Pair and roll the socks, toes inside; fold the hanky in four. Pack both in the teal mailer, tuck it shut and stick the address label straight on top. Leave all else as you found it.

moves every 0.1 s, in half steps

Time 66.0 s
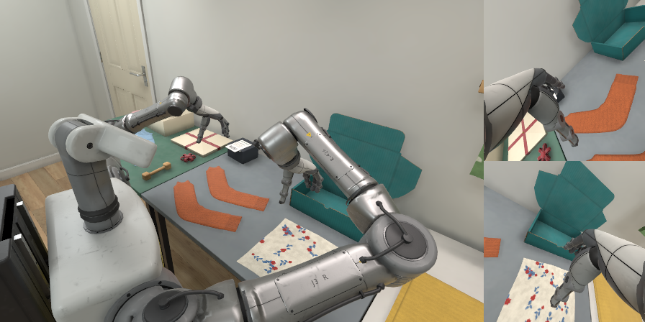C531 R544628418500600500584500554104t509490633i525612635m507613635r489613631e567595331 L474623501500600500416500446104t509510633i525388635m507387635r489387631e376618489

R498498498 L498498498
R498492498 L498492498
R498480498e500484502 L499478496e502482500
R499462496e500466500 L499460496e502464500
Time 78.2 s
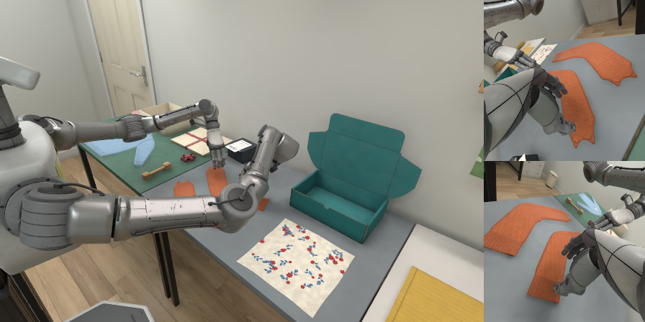C531 R515663470500600500414500550065t512511634i525592635m506592635r489593631e496617385 L471664522499600499466501594066t512490634i525408636m506408635r489407631e384624522

hold
hold
hold
L498498498
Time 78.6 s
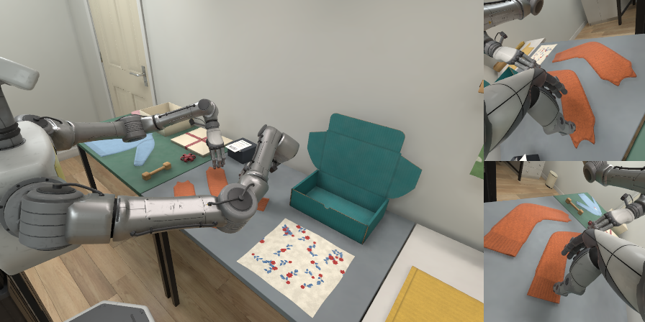C531 R515663470500600500414500550065t512511634i525592635m506592635r489593631e496617385 L471664522500600500466500594066t512490634i525408636m506408635r489407631e383624522

L497496497
hold
L497498497
hold
hold
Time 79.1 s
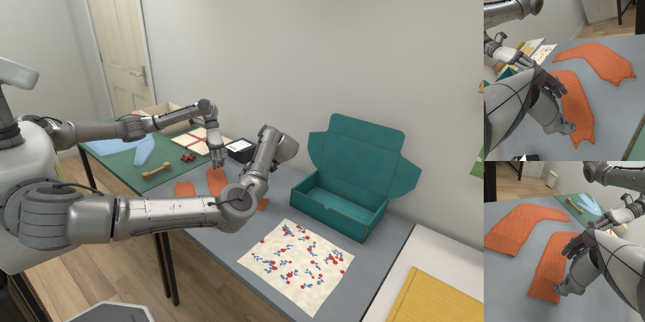C531 R515663470500600500414500550065t512511634i525592635m506592635r489593631e496617385 L471663522500600500466500594066t512490634i525408636m506408635r489407631e383624522

R497524495t500503500i500497500m500497500r500497500 L497522495t501497500i500502500m500503500r500503500
R497548495502498502500t501504500i500495500m500495500r500495500 L495546495498498500500t501495500i500504500m500505500r500505500
R497558495m500495500r500495500 L495558495496498499500t501495500m500505500r500505500
R495550497502500502500t501504500i500495500m500495500r500495500 L495550495t501495500i500504500m500505500r500505500
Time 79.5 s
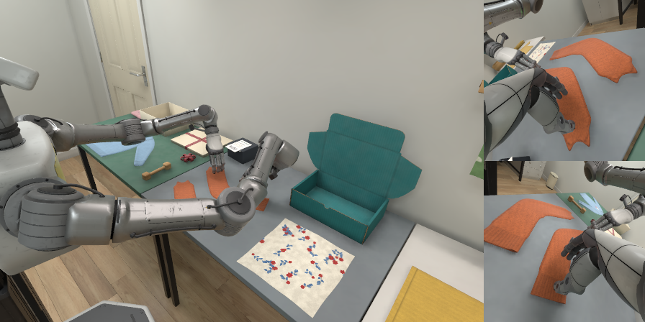C531 R515671470499600501413498550057t513514634i525588636m506588635r489588631e494621386 L470671521500600498465501594058t513486634i525411636m506412635r489412631e382628521

R495542495t501504500i500495500m500495500r500495500 L495542495498500498500t501496500i500504500m500505500r500505500
R495530497502500500500i500495500m500495500r500495500 L497528495t501496500i500505500m500505500r500505500
R494516499t501504500i500495500m500495500r500495500 L499516496t501496500i500505500m500505500r500505500
R494504501t501504500i500495500m500495500r500495500 L500506492i500506500m500505500r500505500
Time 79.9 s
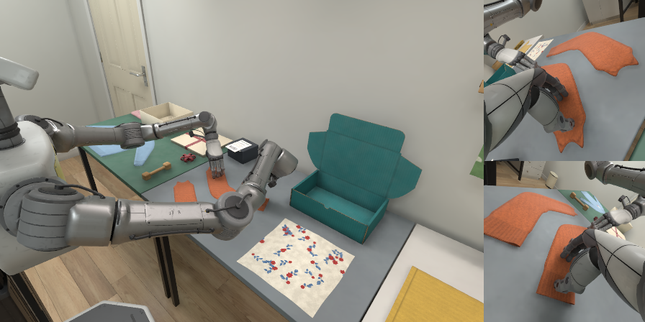C531 R514677470498600502413497550049t513517634i525582636m506582635r489583631e493624386 L470677521501600498465502594050t513483634i525416636m506418635r489417631e382632520

R493504503i500495500m500495500r500495500 L502506492t501496500i500506500m500505500r500505500
R491504502t501505500i500495500m500495500r500495500 L502506492i500506500m500505500r500505500
R491504502498500500500t501505500i500494500m500495500r500495500 L502506492500500502500t501495500i500507499m500505500r500505500
R491504502t501505500i500495500m500495500r500495500 L500506490502500502500i500507499m500505500r500505500
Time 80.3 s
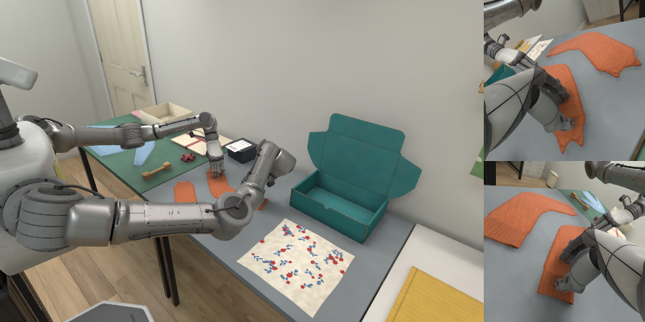C531 R513677470499600501413498550041t513519634i525576636m506576635r489576631e493625386 L471677520501600499465502594042t513482634i525423636m506424635r489424631e382632520

R491504502t501505500i500494500m500495500r500495500 L500504490t501495500i500507500m500505500r500505500
R492504500500500500500t501505500i500494500m500495500r500495500 L500504492t501495500m500505500r500505500
R492502500t501506500i500494500m500495500r500495500 L500504492500500500500t501495500i500505500m500505500r500505500
R492502500t501506500i500494500m500495500r500495500 L500504492t501495500i500506500m500505500r500505500
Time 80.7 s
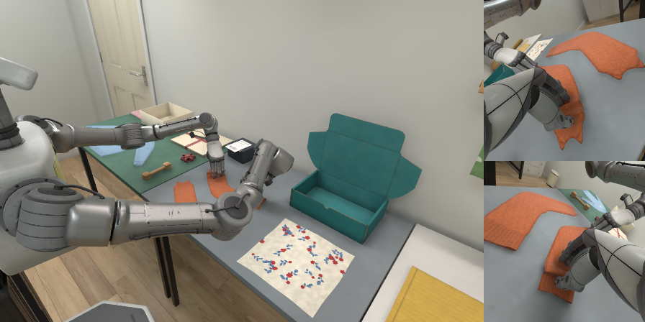C531 R511677471499600501413499550030t514523634i525570636m506570635r489570631e493625386 L471677518500600499465501594031t514477634i525429636m506431635r489430631e382632519

R491502502500500500500t501506500i500494500m500495500r500495500 L500504492502500500500t501495500i500506500m500505500r500505500
R491502502t501506500i500494500m500495500r500495500 L500504492t501495500i500505500m500505500r500505500
R491502502498500498500t501506500i500494500m500495500r500495500 L500504492t501495500i500506500m500505500r500505500
R493502503t501506500i500494500m500495500r500495500 L499504494t501495500i500506500m500505500r500505500
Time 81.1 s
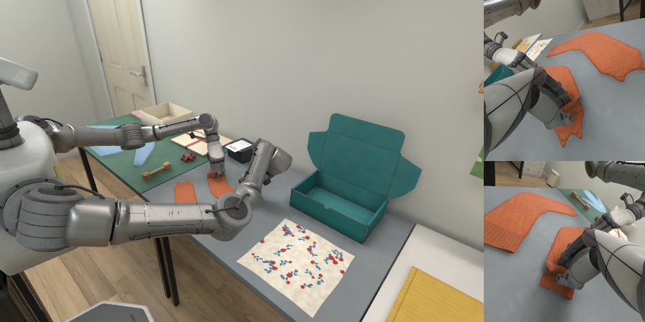C531 R510677472500600500413500550018t515529634i525563636m506564635r489564631e493625386 L472677516500600500465500594020t515473634i525436636m506437635r489436631e383633519

R494502501t501506500i500493500m500495500r500495500 L499504494502500500500t501494500i500505500m500504500r500505500
R494502501t501506500i500493500m500495500r500495500 L499504494t501494500i500506500m500505500r500505500
Rt501506500i500493499m500495500r500495500 L499504496502500502500t501494500i500506500m500505500r500505500
Rt501506500i500494499m500495500r500495500 Lt501494500i500506499m500504500r500505500
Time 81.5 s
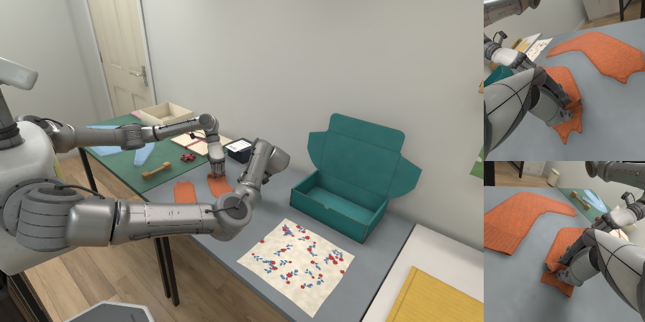C531 R509677473500600500413500550005t516536635i525555636m506558635r489558632e493625386 L472677515500600501465499594007t516466634i525443636m506443635r489442632e383633519

Rt501506500m500495500r500495500 Lt501494500i500506499m500505500r500506500
Rt501507500m500495500r500495500 Lt501494500m500505500r500505500
Rt501510498i499496499m500498499 Lt501493500i500504499
Rt503523492i497489496m500494497 Lt501490498i499505499m500502499
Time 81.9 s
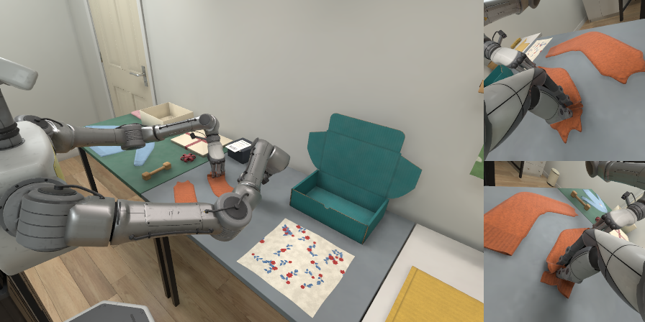C531 R509677472501600500413500550000t516537636i525554636m506554636r489552632e493625386 L472677515500600501465499594002t516464635i525446636m506447636r489448632e383633519

Rt504534485i495482491m499490494 Lt503477492i497512495m500506496
Rt505537483i494481491m499488494 Lt504465485i494518491m499511494
Rt505536483 Lt505463483i494519491m499512494
Rt505536483 Lt505463483
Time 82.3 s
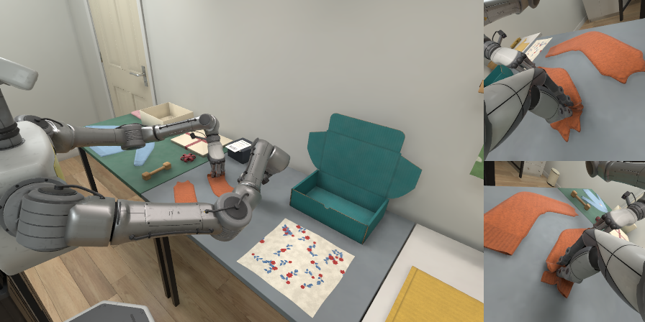C531 R509677472501600500413501550000t517539635i526553635m506553635r489552632e493625386 L472677515500600501465499594000t516462635i527448635m507447636r489448632e383633519

Rt505536483 Lt505464483
Rt505536484 Lt505463483
Rt505536484 Lt505463483
Rt505536484 Lt505463483
Rt505536483 Lt505463483
Rt505536483 Lt505463483
Rt505536483 Lt505463483
Rt505536483 Lt505463483
Rt505536484 Lt505463483
Rt505536484 Lt505463483
Rt505536484 Lt505463483
Rt505536483 Lt505463483
Rt505536483 Lt505463483
Rt505536483 Lt505463483
Rt505536483 Lt505463483
Rt505536483 Lt505463483
Rt505536484 Lt505463483
Rt505536484 Lt505463483
Rt505536483 Lt505463483
Rt505536483 Lt505463483
Rt505536483 Lt505463483
Rt505536484 Lt505463483
R497496497t505536484 L497498497t505463483
R490468491t505536483e509484490 L490468491t505463483
R483434484t505536483 L483436486t505463483
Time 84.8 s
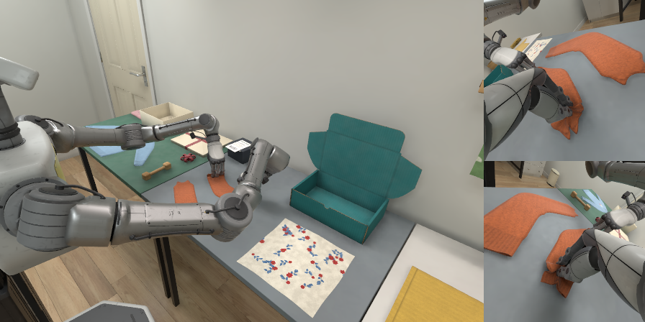C531 R508676472500600500413501550000t517540635i526553635m506553635r489552632e493625385 L472676515499600501465499594000t516462635i526448635m509447636r489448632e382632519

R476414478t505536483 L476414480t505463483
R473416475t505536483 L471416473t505463483
R465432465500498500500t505536483 L465432465t505463483
R457450455t505536483 L453452452498498500500t505463483
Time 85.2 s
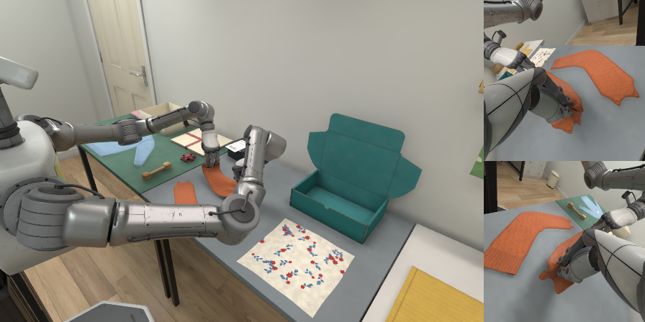C531 R503660467502600500413501549000t517540635i526553635m506553635r489552632e498620376 L466659510500600502465498594000t516462635i526448635m509447636r489448632e377629524

R444470442500496502500t505536483 L439472437498496500500t505463483
R435480434499494504500t505536483 L428482428498494502500t505463483
R431488427499494504500t505536483 L423488423498494502500t505463483
R431490427500496502500t505536483e505510431 L424490421t505463483
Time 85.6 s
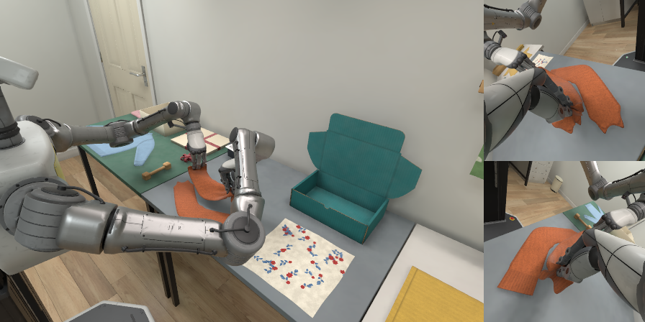C531 R491655455501600501412501547000t517540635i526553635m506553635r489552632e500623362 L453655496500600501461499592000t516462635i526448635m509447636r489448632e365634527

R431490427500496502500t505536483 L423490423498496502500t505463483
R436490432499494504500t505536483 L428492428498496502500t505463483
R459494456t505536483 L453494452t505463483
Rt505536483 L480498481t505463483
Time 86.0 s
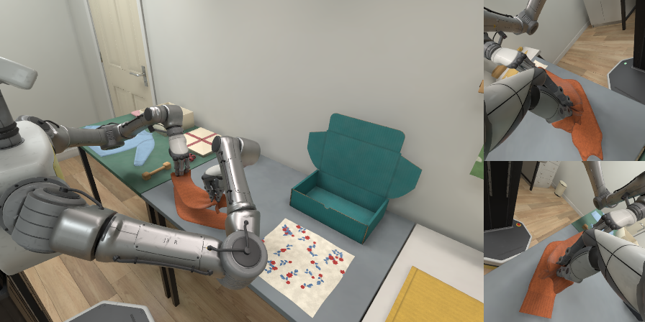C531 R479653442501600501410500544000t517540635i526553635m506553635r489552632e500624350 L440653483501600501459499591000t516462635i526448635m509447636r489448632e355637528

Rt505536483 Lt505463483
R500500500t505536483 Lt505463483
Rt505536483 Lt505463483
R497496497t505536483 Lt505463483
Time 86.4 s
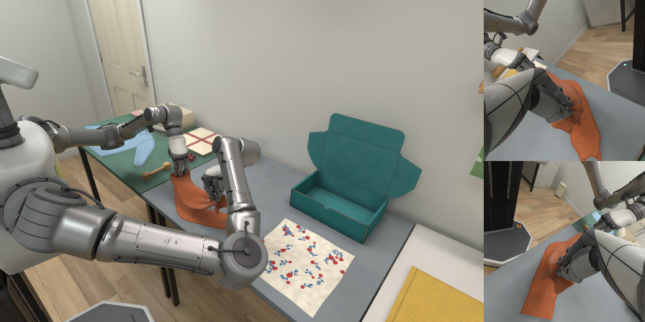C531 R479654442500600500410499544000t517540635i526553635m506553635r489552632e500624350 L439654482500600500459500591000t516462635i526448635m509447636r489448632e355637528

Rt505536483 L498498498t505463483
Rt505536483 Lt505463483
Rt505536483 Lt505463483
Rt505536483 Lt505463483
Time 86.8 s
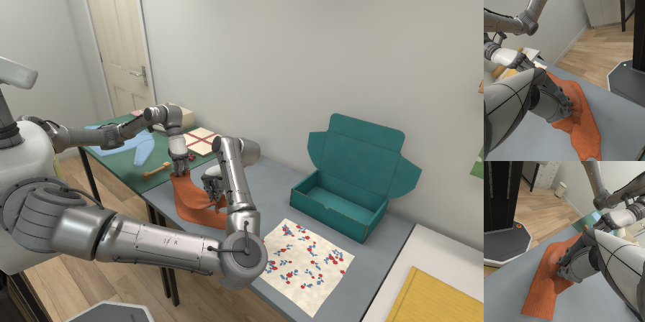C531 R479653442499600500410499544000t517540635i526553635m506553635r489552632e500624350 L439654482500600500459500591000t516462635i526448635m509447636r489448632e355637528

Rt505536483 Lt505463483
Rt505536483 Lt505463483
Rt505536483 Lt505463483
Rt505536483 Lt505463483
Rt505536483 Lt505463483
Rt505536483 Lt505463483
Rt505536483 Lt505463483
Rt505536483 Lt505463483
Rt505536483 Lt505463483
Rt505536483 Lt505463483
Rt505536483 Lt505463483
Rt505536483 Lt505463483
Rt505536483 Lt505463483
Rt505536483 Lt505463483
Rt505536483 Lt505463483
Rt505536483 Lt505463483
Rt505536483 Lt505463483
Rt505536483 Lt505463483
Rt505536483 Lt505463483
Rt505536483 Lt505463483
Rt505536483 Lt505463483
R498504498t505536483 L498504498t505463483
R495530497t505536483 L495528497t505463483
R493556494t505536483 L493556494t505463483
R498568498t505536483 L497568497t505463483
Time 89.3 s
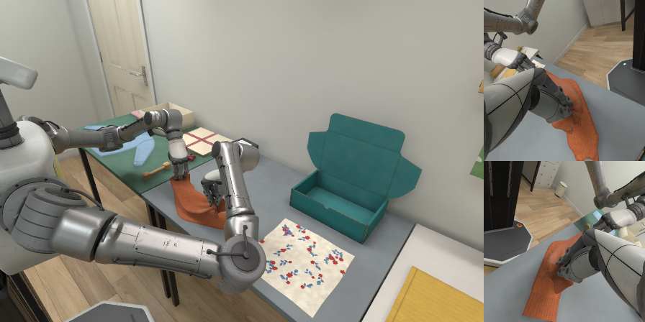C531 R478659441499600500410499544000t517540635i526553635m506553635r489552632e499628349 L439659482500600500459500591000t516462635i526448635m509447636r489448632e353640526

R503564503t505536483 L503564503t505463483
R508556508t505536483 L508556508t505463483
R510550510500500498500t505536483 L510550510t505463483
R506542508t505536483 L506542508t505463483
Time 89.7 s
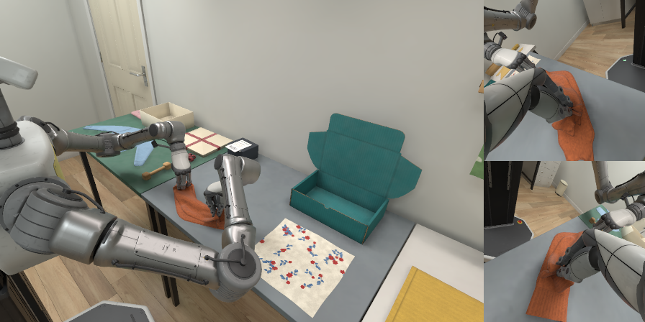C531 R480672443499600500410499544000t517540635i526553635m506553635r489552632e497634349 L440672483500600500459500591000t516462635i526448635m509447636r489448632e352646524

R503532505t505536483 L503534505t505463483
R500518500t505536483 L500518502t505463483
Rt505536483 Lt505463483
Rt505536483 L498500498t505463483
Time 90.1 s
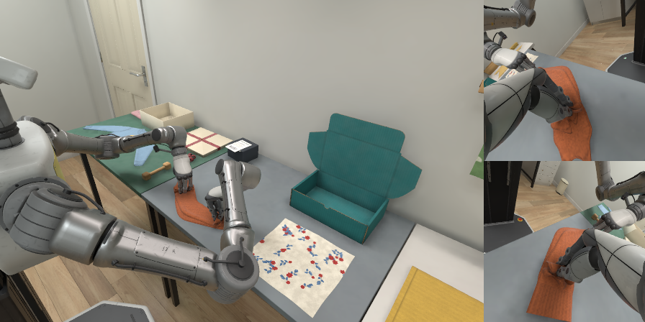C531 R480676444500600500410500544000t517540635i526553635m506553635r489552632e496636350 L441676484500600500459500591000t516462635i526448635m509447636r489448632e351648523

Rt505536483 Lt505463483
Rt505536483 Lt505463483
Rt504535484i493482491 L498500502t505464484i494518491
R505500495t502522491i497494498m500500498r499508501 L494500507t502477491i497506497m498502498r499491501
R514500493t499497498i499513501m500515501r499522502 L493500515t499502498i501484502m498483501r499480502
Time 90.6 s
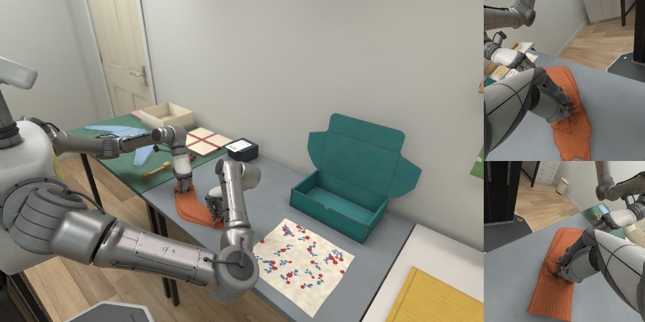C531 R481677443500600500410500544000t517540635i527554636m506554635r489553632e496636350 L441677484500600500459500591000t517461635i525447635m509446636r489447632e350648523

R514498491t496478500i499528501m500527502r500534501 L492498517t496522500i501470501m499468502r500469502
R512496492t495472500i499527499m500529499r500525500 L493496515t495529500i500472500m499469500r500471500
R510494494i498522498m500523498r501511498 L493494511t496525500i497478498m498477498r501483498
R510492494t499491499i498516497m500515497r500503498 L494492509t499509499i497484497m498486496
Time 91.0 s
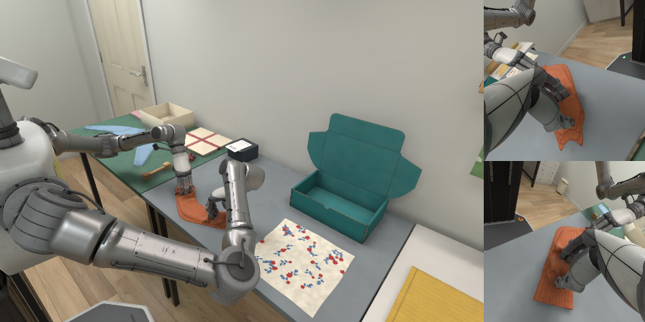C531 R484676442500600500410500544049t513518634i525582636m507584635r488584632e496635348 L439676488500600500459500591053t513484634i525417636m507414636r488414633e349647524

R510482494t500499500i499505500m500504500r500502499 L494484509i499494499m499495498
R508472494t500501500i501500501m500498501 L493472511i501499500m500501500
R505456495i501496501m500495501r500501500 L494456509i501504501m501505501
R500444498 L492442508m501504501
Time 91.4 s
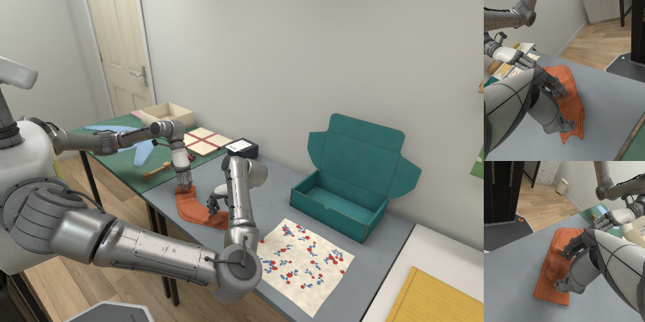C531 R486671441500600500410500544053t513517634i525586636m507586635r489585631e497632348 L438671490500600500459500591058t513486634i524412635m506411635r489413632e348644526

R473436512 L477428519
R444438528 L460422538500498500500
R428448545498506500500 L454426549498494500500
R428462555497512497500 L455436551498486500500
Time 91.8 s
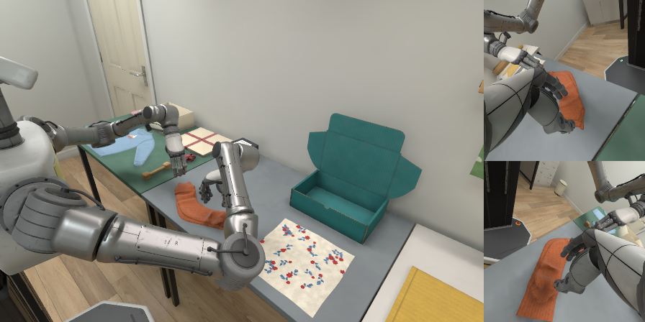C531 R479660445500600500410500544052t513517634i525585635m506585635r489585631e499628354 L433658495501600501458500591056t513486634i524414635m507413635r489413632e343635531

R433480569495522495500 L461450553497468497500
R437496578493530494500 L465462555495450495500
R440504583491534494500 L464470557494440492500
R440506583492536492500 L467474556494438490500
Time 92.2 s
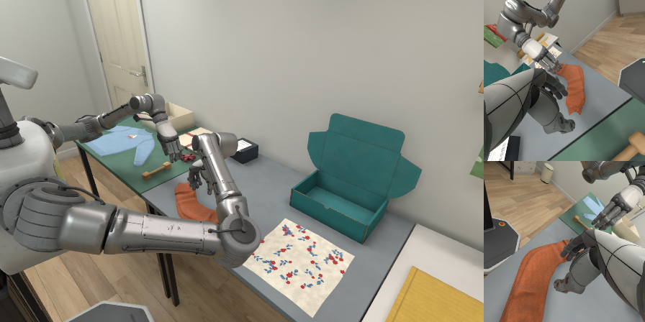C531 R464657462504600493421507561052t513517634i525585635m507585635r489585631e497627369 L425647508505600498432505573056t513486634i524414635m507413635r489413632e327630532

R440506583492536490500 L469476554496440491500e423500488
R440506585494536490500 L469476554495440493500
R441506585494536492500 L469476554495440493500
R442506583494536492500 L469476554496440491500
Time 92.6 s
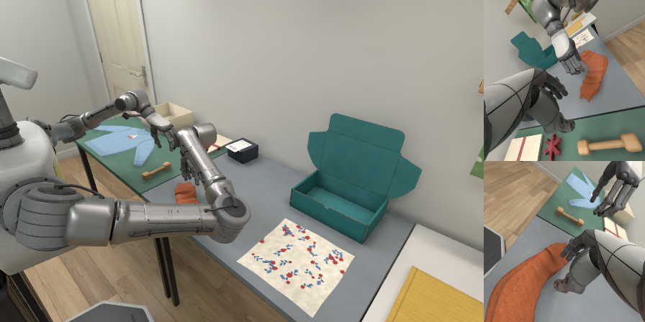C531 R452659479507599485440516578052t513517634i525585635m507585635r489585631e491626388 L418643520512599498408512537056t513486634i524414635m507413635r489413632e310629530

R442506583494536490500 L469476554496440491500
R441506585492536490500 L470476551495442493500
R441508585492536490500 L481484530499464496500
R447508578494534490500 L494494509500486498500
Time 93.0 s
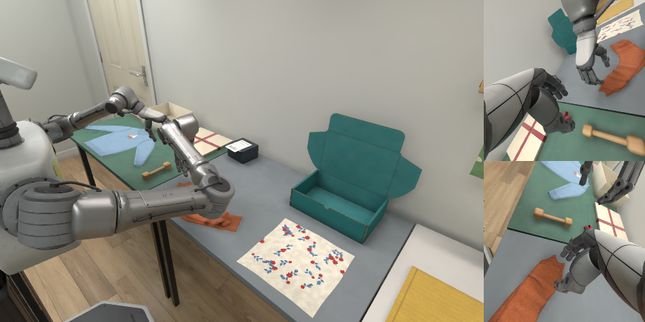C531 R440660497508597475463526589052t513517634i525585635m507585635r489585631e480623408 L413638530517598500402517500056t513486634i524414635m507413635r489413632e299628526

R466504548497522493500
R488500516
hold
R503498495502500500500
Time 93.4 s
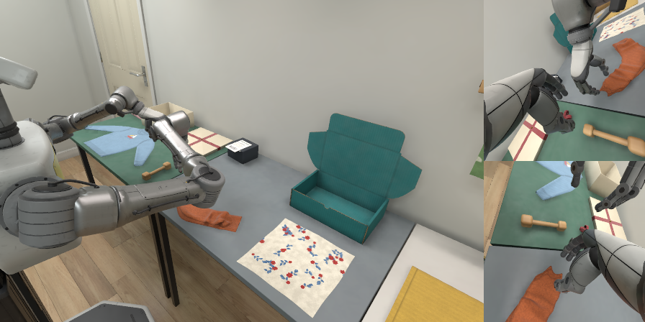C531 R435661503508596473473528592052t513517634i525585635m507585635r489585631e474622415 L413638530517598500402517499056t513486634i524414635m507413635r489413632e300629526

R500498498
hold
R501512494506500501500t500503500i500497500m500497500r500496500
R507538485514500503500t501504500i500495500m500495500r500495500
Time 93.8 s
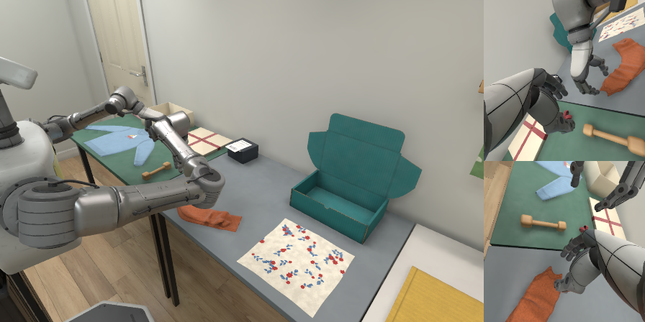C531 R435661503508596475472527592051t513517634i525585635m507584635r489585631e475623414 L413639530518598500402518499056t513486634i524414635m507413635r489413632e299629526

R511556480519500506500t501504500i500495500r500495500
R511558480521500507500t501504500i500495500m500495500r500495500
R506550483515500506500t501504500i500495500m500496500r500495500
R503540488508500502500i500495500m500496500r500495500
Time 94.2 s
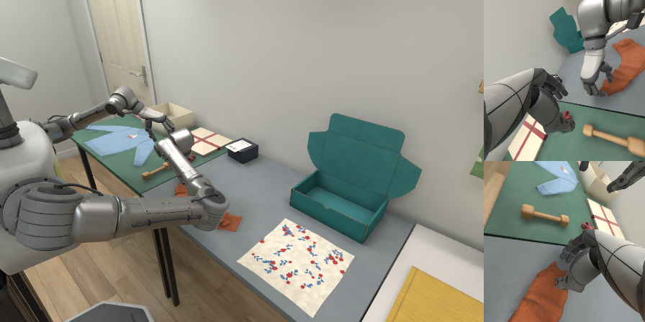C531 R437672501504599486472514595041t514522634i525579635m506579635r489579631e478635404 L413638530517598500402517499056t513486634i524414635m507413635r489413632e300629526

R500526492t501504500i500495500m500496500r500495500
R501512494498500500500t501504500i500495500m500496500r500495500
R502502492496500499500i500495500m500496500r500495500
R502498492494500499500t501504500i500495500m500496500r500495500
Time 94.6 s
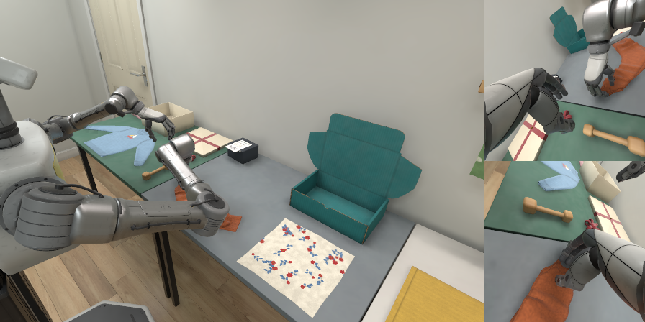C531 R438677499504599486472514595030t515527634i525572635m506573635r489572631e477637402 L413638530517598500402517499056t513486634i524414635m507413635r489413632e299629526

R500498492494500499500t501504500i500495500m500496500r500495500
R500498492492500498500i500495500m500496500r500495500
R502498492493500496500t501504500i500495500m500496500r500495500
R501498494491500496500t501504500i500495500m500496500r500495500
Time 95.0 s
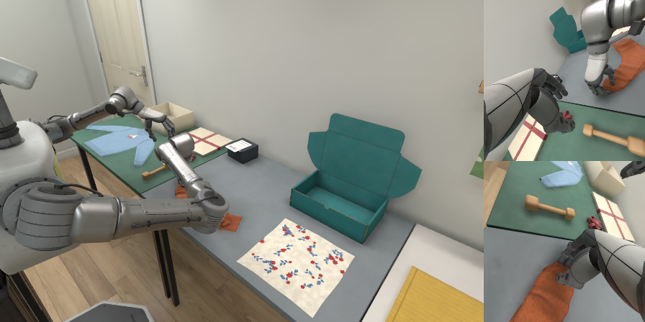C531 R438677498505598482472519594020t515531634i525566635m506569635r489566631e477636404 L413638530517598500402517499056t513486634i524414635m507413635r489413632e300629526

R501498494486500497500i500495500m500496500r500495500
R501498494484500496500t501504500i500495500m500496500r500495500
R499498494483500494500t501504500i500495500m500495500r500495500
R499498496479500493500t501504500i500494500m500495500r500495500
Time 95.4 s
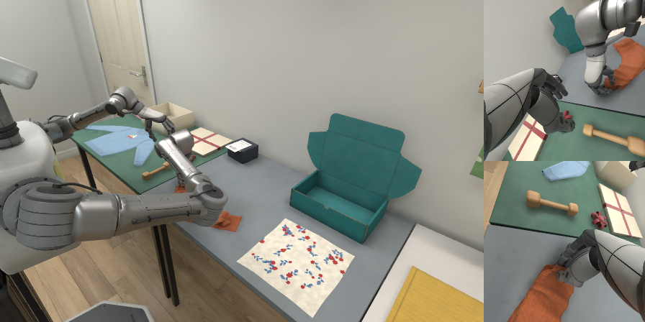C531 R438677497508595471473530591010t516535634i525560636m506564635r489559632e476632408 L413639530517598500402517499056t513486634i524414635m507413635r489413632e300629526

R500492490496500499500t501504500i500494500m500495500r500494500
R504480481529500509500t501504500i500494499m500495500r500494500
R509472469556500515500t501504500i500494498m500495500r500495500
R511470461563500519500t501504500m500495500
